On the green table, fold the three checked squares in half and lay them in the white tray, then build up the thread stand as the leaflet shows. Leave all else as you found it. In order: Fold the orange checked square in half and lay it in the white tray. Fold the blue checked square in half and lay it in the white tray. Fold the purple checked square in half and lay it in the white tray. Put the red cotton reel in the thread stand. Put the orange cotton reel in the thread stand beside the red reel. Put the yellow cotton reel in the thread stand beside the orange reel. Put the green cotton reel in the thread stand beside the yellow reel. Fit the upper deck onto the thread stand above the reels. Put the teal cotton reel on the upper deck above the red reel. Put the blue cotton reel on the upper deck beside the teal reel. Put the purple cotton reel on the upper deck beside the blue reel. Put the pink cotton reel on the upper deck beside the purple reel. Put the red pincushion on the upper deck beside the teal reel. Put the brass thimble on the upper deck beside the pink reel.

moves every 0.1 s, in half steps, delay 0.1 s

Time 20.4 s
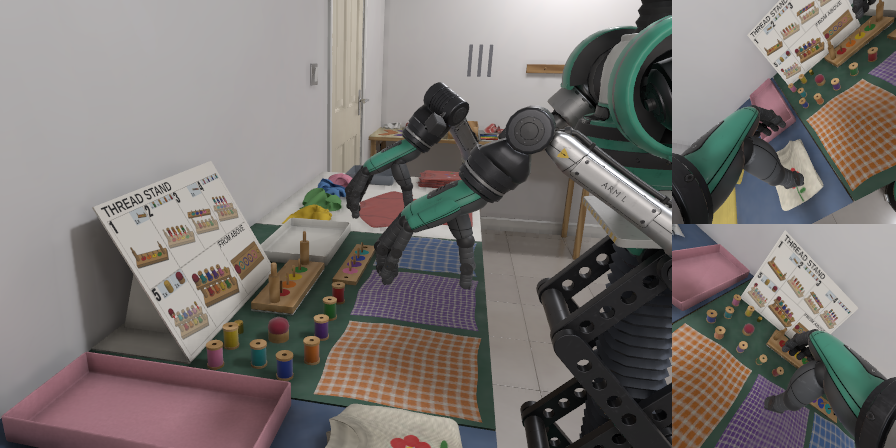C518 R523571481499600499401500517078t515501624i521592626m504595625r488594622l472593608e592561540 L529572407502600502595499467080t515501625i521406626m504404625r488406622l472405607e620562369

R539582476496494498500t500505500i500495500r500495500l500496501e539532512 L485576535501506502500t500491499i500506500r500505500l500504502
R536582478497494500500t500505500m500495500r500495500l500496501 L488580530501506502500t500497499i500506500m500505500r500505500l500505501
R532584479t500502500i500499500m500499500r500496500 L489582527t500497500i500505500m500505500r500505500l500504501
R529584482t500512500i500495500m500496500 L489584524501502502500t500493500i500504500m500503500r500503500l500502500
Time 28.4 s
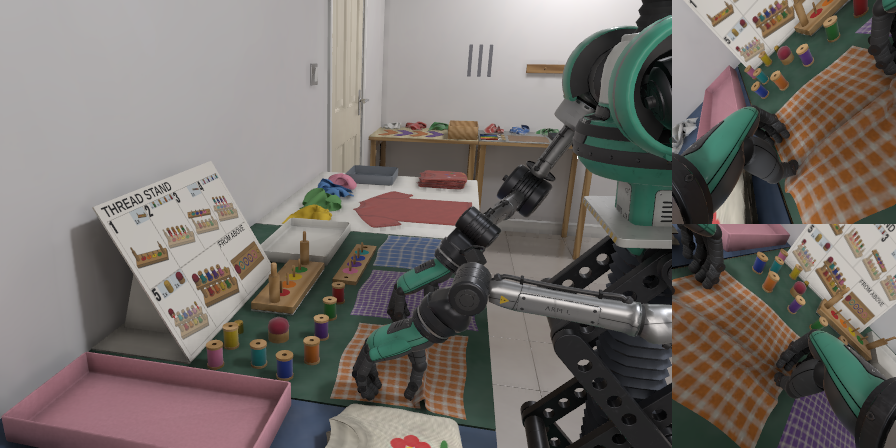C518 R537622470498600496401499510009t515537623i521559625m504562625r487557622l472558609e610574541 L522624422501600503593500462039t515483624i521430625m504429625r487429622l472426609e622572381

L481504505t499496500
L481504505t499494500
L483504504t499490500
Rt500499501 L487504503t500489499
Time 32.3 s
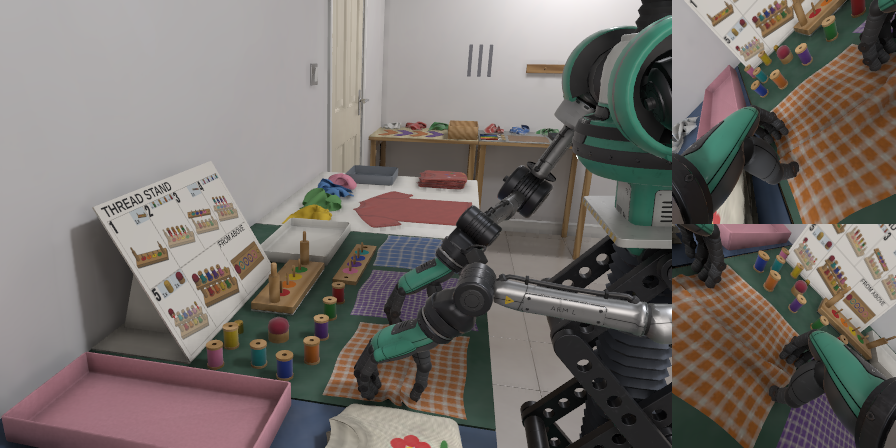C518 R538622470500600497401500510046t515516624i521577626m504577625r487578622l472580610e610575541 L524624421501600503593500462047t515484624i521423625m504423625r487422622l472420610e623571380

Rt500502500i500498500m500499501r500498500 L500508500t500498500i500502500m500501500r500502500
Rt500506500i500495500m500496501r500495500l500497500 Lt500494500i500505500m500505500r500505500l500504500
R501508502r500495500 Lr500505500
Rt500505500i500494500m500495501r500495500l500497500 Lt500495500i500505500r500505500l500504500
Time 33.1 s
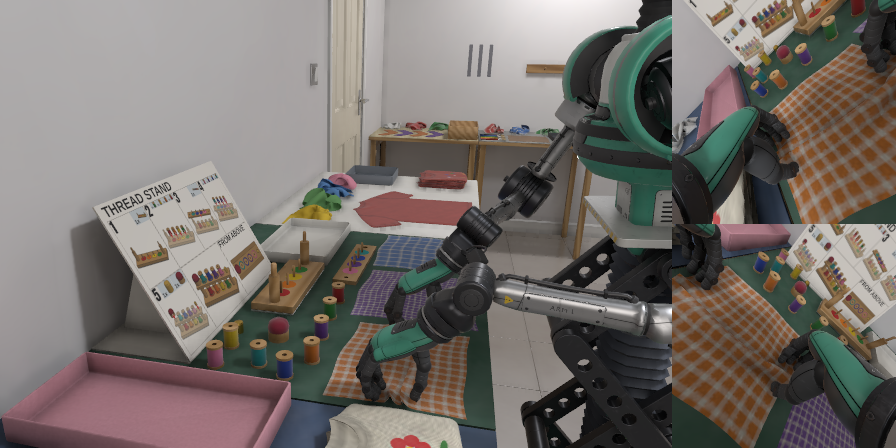C518 R538622470499600497401500510034t515523625i521568626m504576625r487568622l472575610e610575541 L524624421501600503593500462040t515485624i521431625m504428625r487431622l472426610e623571380

Rt500505500i500493500r500494500l500496500 Li500505500m500505500r500506500l500505500
Rt500507499i500494499r500494500l500496500 L502508499i500505500m500501500r500506500l500505500
R503508500t500507499i500498499r500494500l500495500 Li500505500r500506500l500505500
Rr500494500l500494500 Li500505500r500506500l500506500
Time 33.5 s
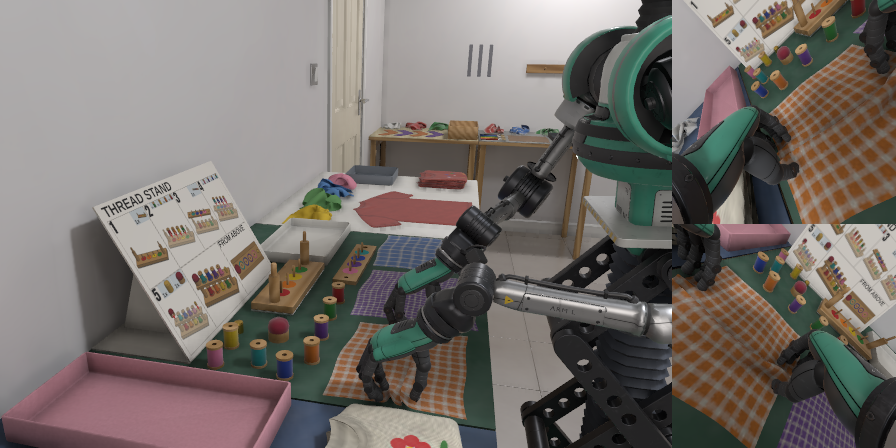C518 R537622470499600496401500510028t515527625i521565626m504576625r487561622l472571610e610575541 L523624421500600503593501462037t515485624i521437626m504429626r487438622l472432610e623571380

Rt500503500i500498499r500494500l500494500 Li500506500r500506500l500506500
Rt500503500r500494500l501494500 Li500506500r500506500l500506500
Rt500503500r500494500l501494500 Li500506500r500506500l500506500
R503508500t500504500i500499499r500494499l500494500 Li500506500r500506500l500506500
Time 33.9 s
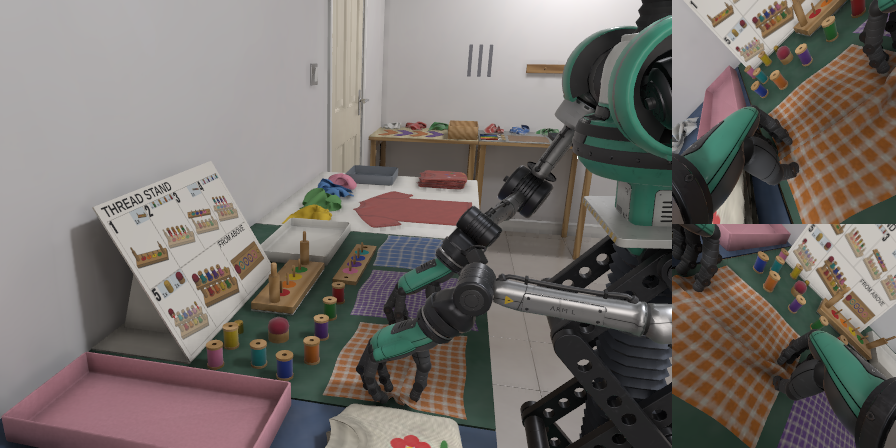C518 R538622470499600496401500510024t515532624i521566626m504577625r487554622l472563610e610575541 L524624421501600503593501462034t515485624i521444626m504429626r487445622l472439610e623571380

Rt500504500m500500501r500495499l500494499 Li500507499r500506499l500506500
Rt500504500i500501500l500494499 Lt500495500r500502500l500505500
Rt500505500i500502501l500494500 Lt501481498i499508497m500505499r500494500l500498500
Rt500506499 L502510499t503465491i498514493m500510497r500494500l501497499
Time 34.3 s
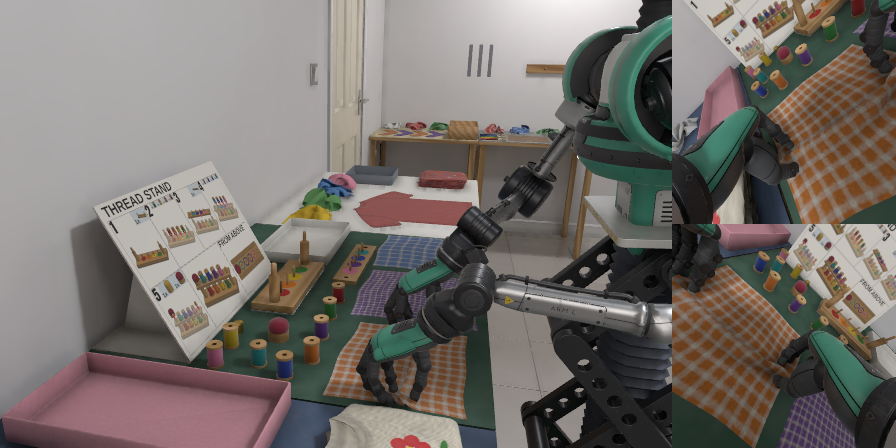C518 R538622470499600497401500510022t515534625i521564625m504578625r487547621l472556609e610575541 L524624421500600503593501462030t515484624i521451625m504429626r487452622l472447610e623571380

R500508500t500507499l500495500 Lt505452481i498521488m501515495r500497500l501498500
Rt500507499m500499500 L497508500t505460482i497517490m501513496r500502500l500502500
Rt500505500 Lt506473486m500509498r500504500l500505500
Rt500504500 Lt508482492m500507499r500504500l500505500
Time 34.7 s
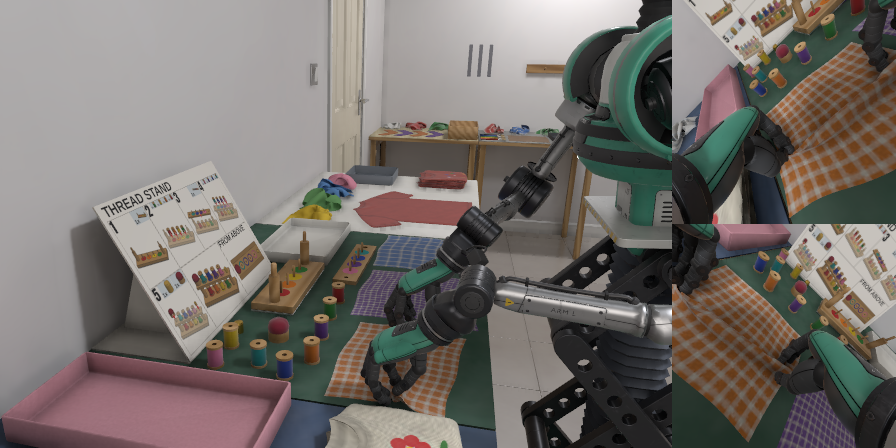C518 R538622470499600497401500510017t515540624i521566626m504578625r487547621l472550609e610575541 L524625421501600503593500462000t511453616i520461621m505441622r487448622l473445610e623571380

Rt500506500 L502506499t508482491m500507498r500504500l500504500
Lt508481490m500508497l500503500
Rt500505499i500499499r500502501l500501500 L500508497m500509497
Rt501515494i500489498m501494499r500518500l500516500 L500510497
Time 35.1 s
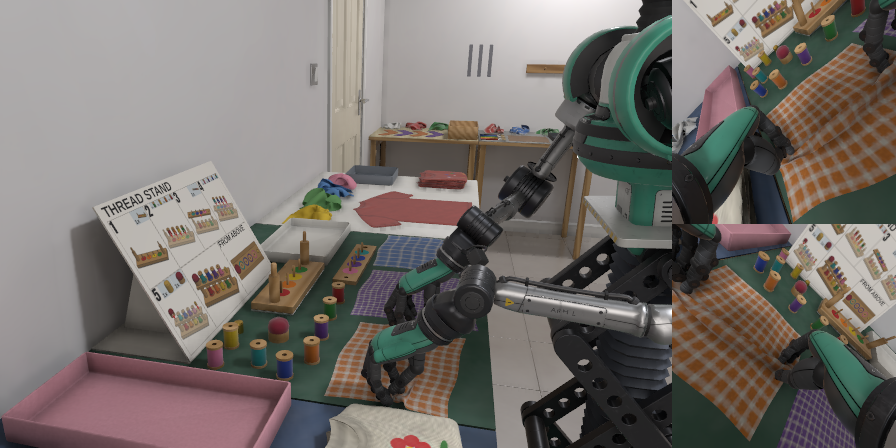C518 R538622470500600497401500510015t515542625i521566626m504578625r487547621l472549609e610575541 L524625422500600503593501462000t511451617i520461621m504442623r487452622l472450610e623571380

Rt503532485i499482495m501489498r500517500l500517500 Lt508481490
R500506500t506540475i499477491m501485497l501513500
Rt506537477 Lt508480489
R500506500
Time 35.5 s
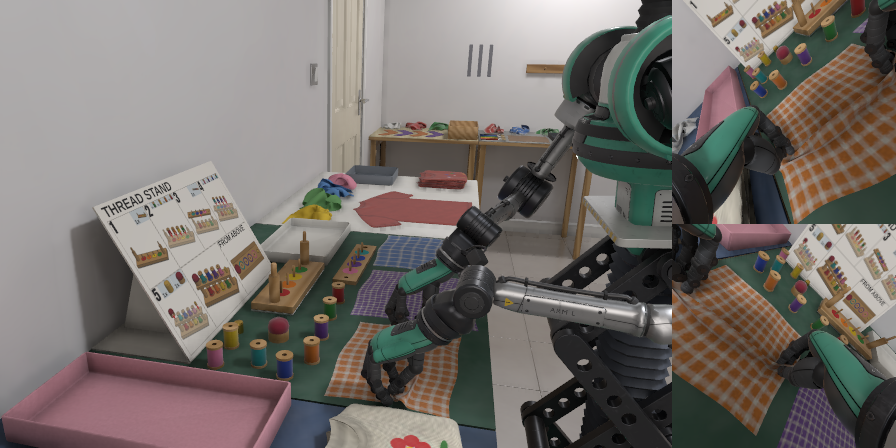C518 R538622470500600496401500510000t514551623i521562625m505570624r487563621l472565609e610575541 L523625422500600503593501462000t511451617i520461621m504443623r487453622l472451609e623571380

R500508500i498477491 Lm501509497
Rt509530480r500499500
hold
hold
Rt510529481i499477490
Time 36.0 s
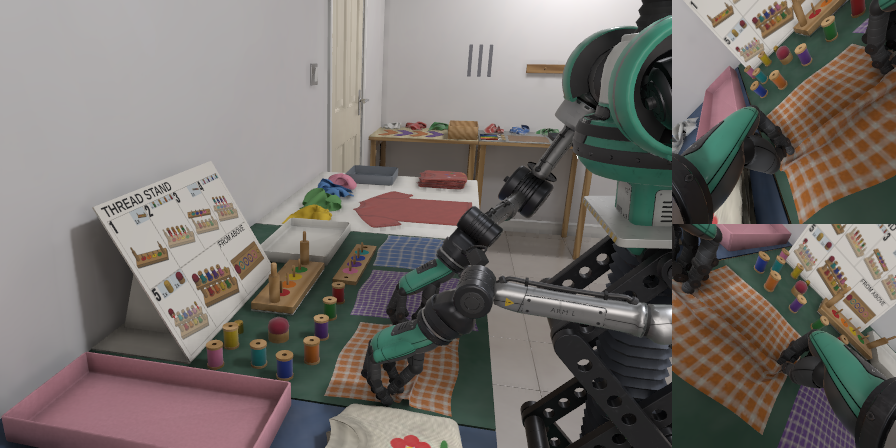C518 R538622470499600496400500510000t510557620i520562625m504570624r487563621l473565609e610575541 L523625422500600503593501462000t511451617i520461621m504443623r487453622l472451609e623571380

L502508496
Rt510530481i500475490m500492498r500499500l500498500
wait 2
Rt513530480
R499508506
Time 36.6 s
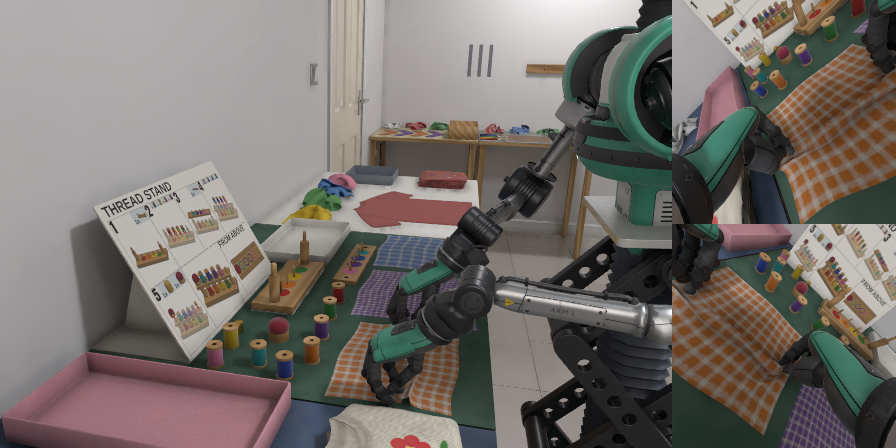C518 R538622469499600496400500510000t508558620i517563625m504571624r487562621l472563609e610575541 L523625422500600503593501462000t511451617i520461621m504443623r487453622l472451609e623571380

R498502504 L502504496
R498496504 L503498497
R500490503502502499500 L503490497500498497500
R501484502r500499500 L500482497t508480489
R500478500500502500500m501491497 L500478500
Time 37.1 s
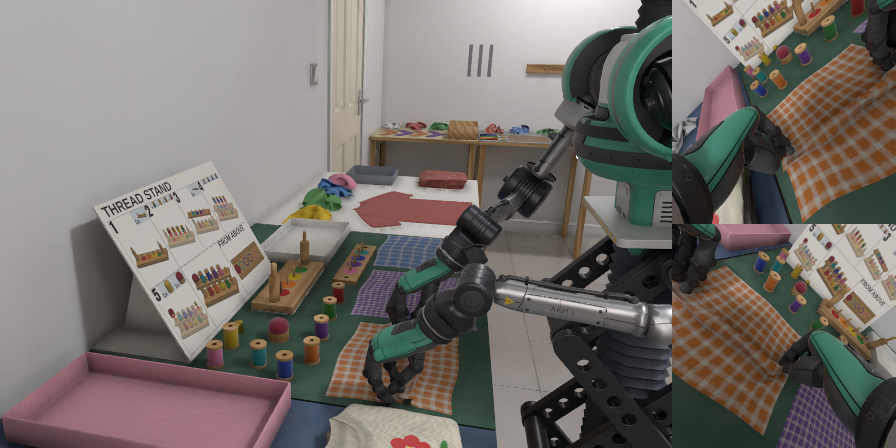C518 R538622470500600497401500510000t508558620i517563626m504571625r487562621l472563609e610575541 L524624421501600503593500462000t511451617i520461621m504444624r487453622l472451609e624571380

R500476500 L500478500
R500478500 L500478500
R500480500 L500480500499500498500
R500484500 L500482500t508480488
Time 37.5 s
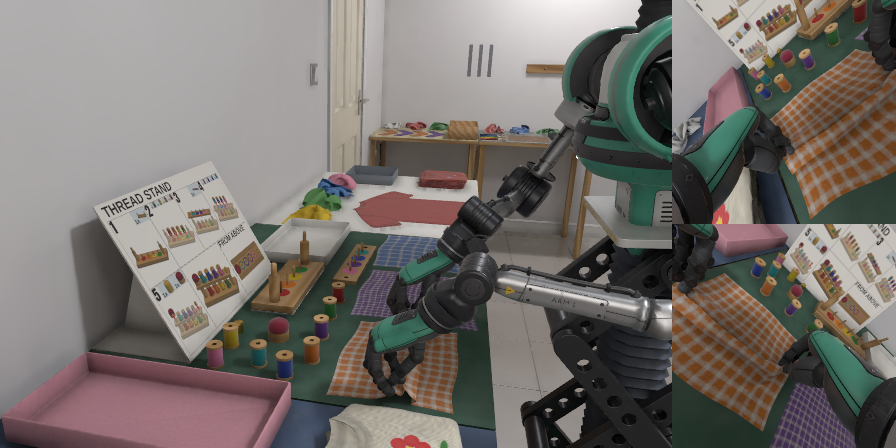C518 R538617470500600497401500511000t508558620i517563626m504571625r487561621l472563609e610574541 L524620421501600504593500463000t511450618i520461621m504444624r487453622l472451609e623570379

R500488500 L500488500
R500494500502502499500 L500494500
hold
hold
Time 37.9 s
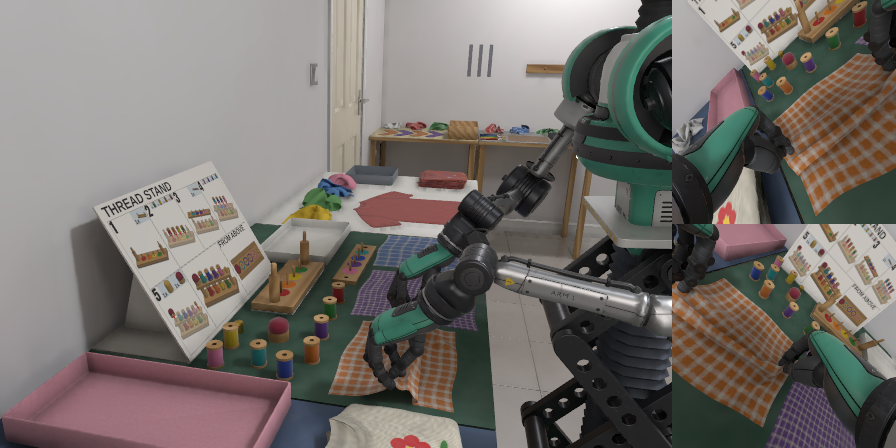C518 R538615470500600497401501511000t508558620i517563626m504571625r487561621l472563609e609574541 L524617421502600503593499463000t511450617i520461621m504444624r487453622l472451609e623570378

hold
hold
R498490501 L500490500
R498478501 L500478500
R498462501498500501500 L500462500
